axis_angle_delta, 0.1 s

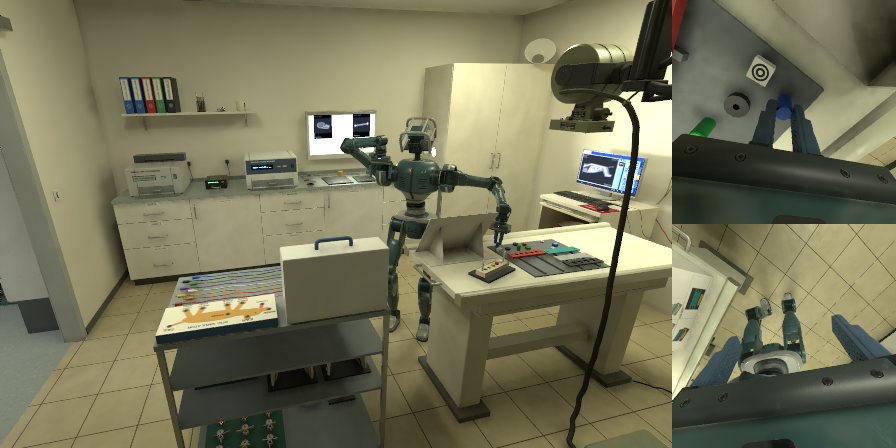R 319 -149 429, 0 0 -100, 0 -100 0, 110. L 138 546 46, 0 -1 -100, -45 -89 1, 19. Base. Camera 2319 569 876, -84 -43 -34, -45 89 -1

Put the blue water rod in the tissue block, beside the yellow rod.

left position: 0.2 0.1 0.6; gripper: 1.1
base: 0.0 0.0 0.0
